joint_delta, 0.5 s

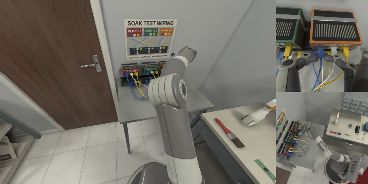R joints -46 38 -65 78 47 65 19, 820 148 138, 59 24 -77, 42 -91 4, 13, tips 0 -22 158, 30 126 156, 0 15 160, -30 123 159. Torso joints 500. Base. Head 17 41. Camera 36 206 559, 71 20 -67, 28 -96 1

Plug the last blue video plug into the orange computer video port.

R514516508476504506508487t500519489i500500500m500471480r500500500 B500500500
